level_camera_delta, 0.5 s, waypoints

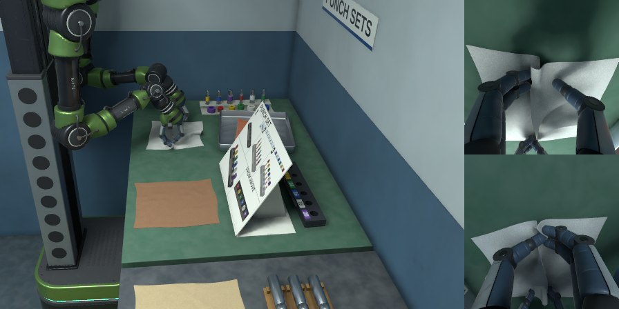R -201 957 1640, 0 100 0, -99 0 -13, 0, tips 0 -2 141, 12 9 144, -12 9 145. L -206 960 1817, 1 100 0, 100 -1 4, 33, tips 0 26 145, 12 -24 147, -12 -24 146. Base. Camera 1798, 2 52 85, 100 -4 0

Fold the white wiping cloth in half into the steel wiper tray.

R501500500t500514492i500490496m500485493 L500502500500500501475t500490500i500506500m500506500 B500500500
